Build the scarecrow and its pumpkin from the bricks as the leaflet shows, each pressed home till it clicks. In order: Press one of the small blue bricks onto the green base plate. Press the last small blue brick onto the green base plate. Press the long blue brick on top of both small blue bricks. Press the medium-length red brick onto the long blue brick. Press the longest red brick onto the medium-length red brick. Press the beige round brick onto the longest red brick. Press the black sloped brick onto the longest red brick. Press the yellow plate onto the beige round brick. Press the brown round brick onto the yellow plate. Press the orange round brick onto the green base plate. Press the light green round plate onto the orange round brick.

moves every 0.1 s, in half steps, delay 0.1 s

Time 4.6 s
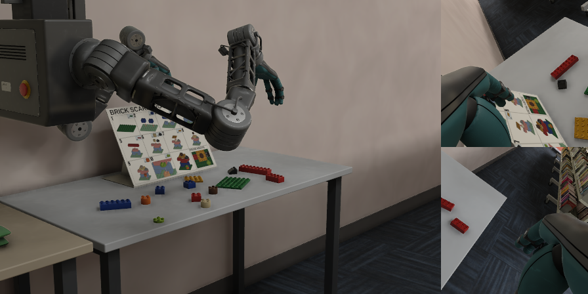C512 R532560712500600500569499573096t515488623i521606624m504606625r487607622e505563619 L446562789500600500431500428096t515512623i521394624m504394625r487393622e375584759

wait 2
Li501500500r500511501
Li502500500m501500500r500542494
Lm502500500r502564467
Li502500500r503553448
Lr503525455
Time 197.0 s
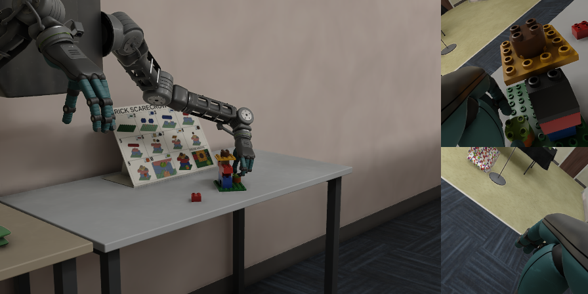C512 R442542515500600500578500437096t515488623i521606624m504606625r487607622e347545535 L515635777481598494468500595021t517479606i517428607m506457572r490459563e447555768

L525452521
L529444528
L530440532t500503502
L527448531
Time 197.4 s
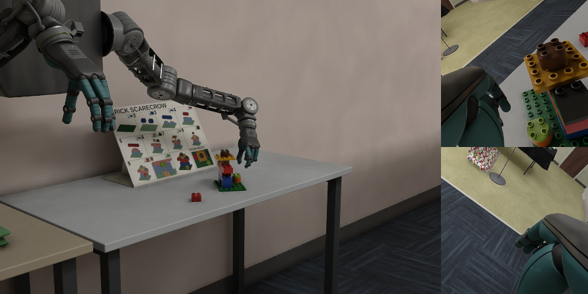C512 R442542515500600500578499437096t515488623i521606624m504606625r487607622e347545535 L521625781481598494468500595035t515487611i515418613m506457574r490460566e451550770

L524458525
L519472520
L514484515
L508494508
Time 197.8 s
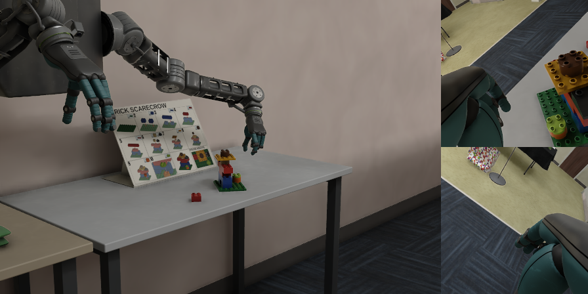C512 R442542515500600500578499437096t515488623i521606624m504606625r487607622e347545535 L526615787481598494468500595037t515489612i515418613m506457574r490460566e458545770

hold
L500500500
hold
hold
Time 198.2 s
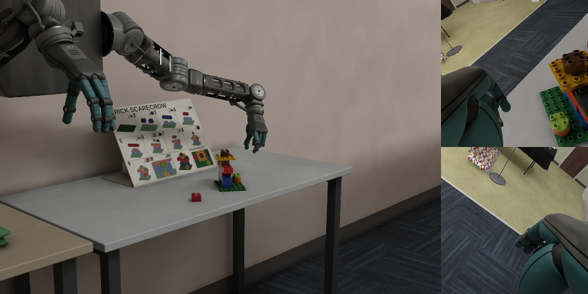C512 R442542515500600500578500437096t515488623i521606624m504606625r487607622e347545535 L527614788481598494468500595037t515489612i515418613m506457574r490460566e461544769

hold
hold
hold
hold
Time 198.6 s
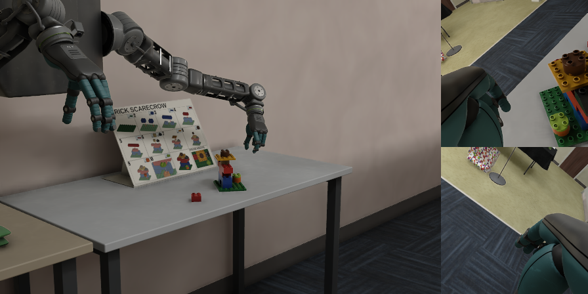C512 R442542515500600500578499437096t515488623i521606624m504606625r487607622e347545535 L527614788481598494468500595037t515489612i515418613m506457574r490460566e460544769

hold
hold
hold
hold
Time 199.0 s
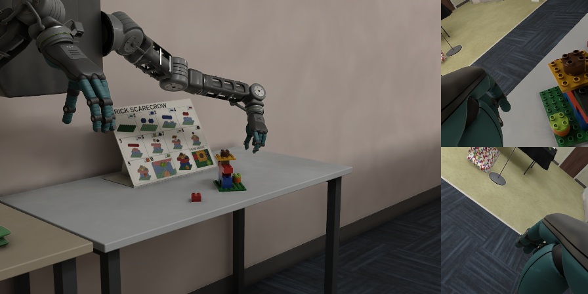C512 R442542515500600500578499437096t515488623i521606624m504606625r487607622e347545535 L527614788481598494468500595037t515489612i515418613m506457574r490460566e460544769

done
